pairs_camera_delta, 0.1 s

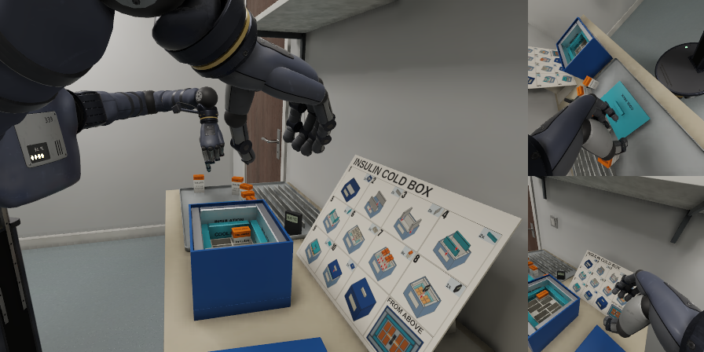R 8 -37 367, 0 72 69, 85 -36 38, 44, tips 15 17 124, 21 76 125, 4 76 125, -13 76 121, -27 79 109. L -190 -42 1110, -3 83 56, -21 -56 80, 22, tips 15 -21 124, 15 -73 126, 7 -43 74, -10 -40 66, -22 -39 59. Base. Camera 435, 2 -96 -27

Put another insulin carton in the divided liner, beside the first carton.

R: position x=+0 y=+0 z=+0 rotation rx=+0.0 ry=+0.0 rz=-0.1 grip=-1 thumb thumb_x=+0 thumb_y=+0 thumb_z=-1 middle middle_x=+0 middle_y=-1 middle_z=+0 ring ring_x=+0 ring_y=+0 ring_z=+0 little little_x=+0 little_y=+0 little_z=+0 | L: position x=-19 y=-7 z=+50 rotation rx=+0.4 ry=-0.3 rz=+1.1 grip=+1 thumb thumb_x=+0 thumb_y=+0 thumb_z=+0 index index_x=+0 index_y=+0 index_z=+0 middle middle_x=+0 middle_y=+0 middle_z=+0 ring ring_x=+0 ring_y=+0 ring_z=-1 little little_x=+0 little_y=+0 little_z=+0 | base forward=+0 left=+0 turn_left=+0.0
